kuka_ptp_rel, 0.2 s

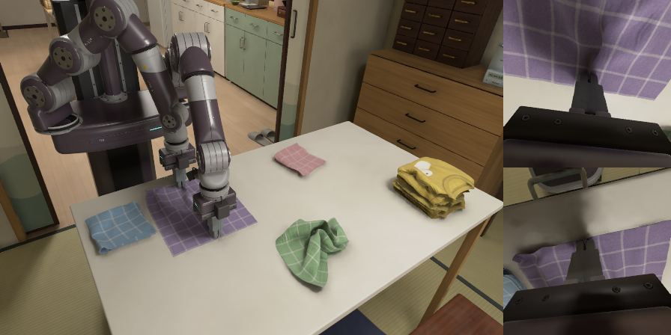R joints -46 46 -6 120 -1 20 47, 315 75 794, 0 0 -100, 0 100 0, 2. L joints -13 67 -16 85 0 43 14, 554 72 794, 1 0 -100, -1 100 0, 2. Torso joints 627. Base. Camera 1127 -213 1420, -69 47 -56, 54 84 4

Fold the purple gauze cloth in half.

R: PTP_REL {A1 0.10, A2 0.12, A3 -0.06, A4 -0.23, A5 0.15, A6 0.41, A7 -0.26}
R: GRIP(0.0)
L: GRIP(0.0)
